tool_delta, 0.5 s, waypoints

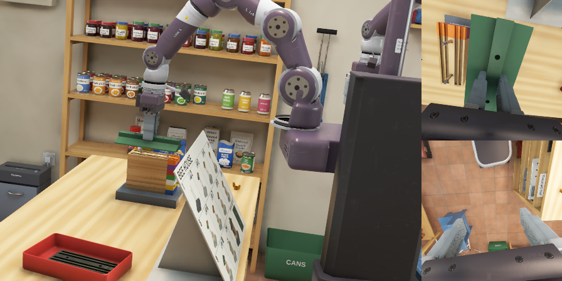R 505 254 1747, 0 100 0, -100 0 1, 94. L -137 386 1584, -1 100 -1, -17 -1 -99, 21. Base. Camera 611, 2 24 97, 99 -10 0

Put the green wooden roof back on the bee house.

R499500500500500500500 L494408501501501501491 B500500500
